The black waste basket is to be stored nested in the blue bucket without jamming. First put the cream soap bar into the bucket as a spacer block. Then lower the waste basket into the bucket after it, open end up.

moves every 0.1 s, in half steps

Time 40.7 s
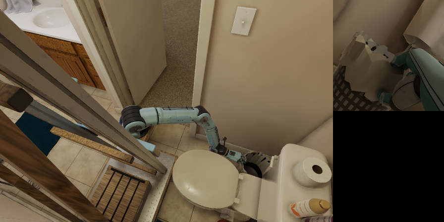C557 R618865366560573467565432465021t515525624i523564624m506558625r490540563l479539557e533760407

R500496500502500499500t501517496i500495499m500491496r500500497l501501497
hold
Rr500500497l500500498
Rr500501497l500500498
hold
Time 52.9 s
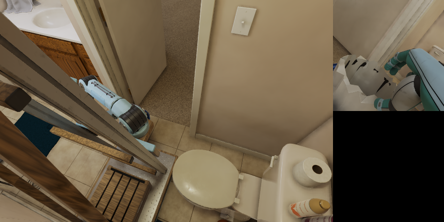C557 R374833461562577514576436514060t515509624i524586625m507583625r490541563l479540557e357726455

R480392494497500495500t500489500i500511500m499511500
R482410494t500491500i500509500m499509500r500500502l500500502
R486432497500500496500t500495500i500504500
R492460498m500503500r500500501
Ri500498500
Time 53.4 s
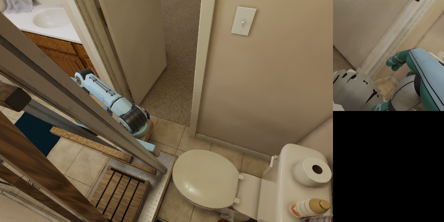C557 R370817460564575513574434515081t515499624i524596626m506594625r490540566l478539559e358712455

R499494498
Rt500501500
hold
hold
hold
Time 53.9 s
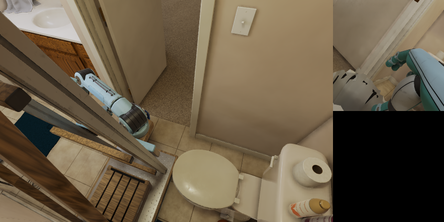C557 R370817460564575513574434515079t515500624i524594626m506594625r490540566l478539559e358711455

hold
hold
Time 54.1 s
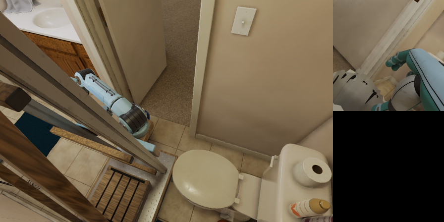C557 R370817460564575513574434515079t515500624i524594626m506594625r490540566l478539559e358711455

hold
R499498498
done
